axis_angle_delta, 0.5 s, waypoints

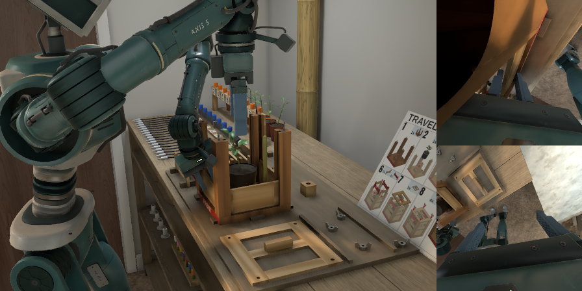R 423 -300 395, -1 0 -100, 0 -100 0, 110. L 358 119 91, 27 35 -90, -89 -28 -37, 26. Base. Camera 375 -1131 638, 1 94 -33, 100 -3 -4

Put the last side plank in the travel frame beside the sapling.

right position: 0.0 0.0 0.0
left position: -0.5 -0.2 5.2; rotation: 0.96 0.26 -0.12 0.3
base: 0.0 0.0 0.0
